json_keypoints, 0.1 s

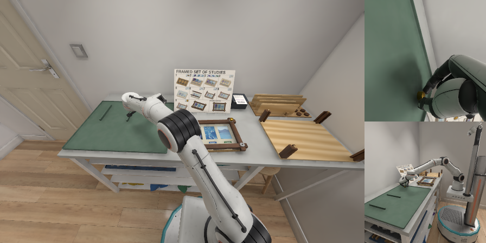R 677 394 25, 17 -63 -76, 98 20 6, 0, tips 22 68 175, 22 105 178, 9 64 89, -15 61 80, -31 60 72. Base. Camera 22 170 608, 70 10 -71, 15 -99 0
{"arm": {"points": [655.7, 468.8, 116.1, 666.8, 391.7, 24.3, 686.4, 395.7, 25.5], "thumb": [21.7, 67.8, 175.5], "index": [21.8, 105.2, 177.8], "middle": [9.0, 63.9, 89.3], "ring": [-14.5, 61.0, 79.8], "little": [-31.3, 59.6, 72.4]}, "base": [0.0, 0.0, 0.000]}

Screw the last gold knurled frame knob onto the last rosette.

{"arm": {"points": [641.3, 474.7, 115.8, 651.6, 397.4, 24.1, 671.1, 401.3, 25.2], "thumb": [22.6, 76.5, 172.4], "index": [22.7, 95.7, 176.5], "ring": [-14.8, 61.2, 79.9], "little": [-30.7, 59.8, 72.6]}, "base": [0.1, -0.1, 0.000]}
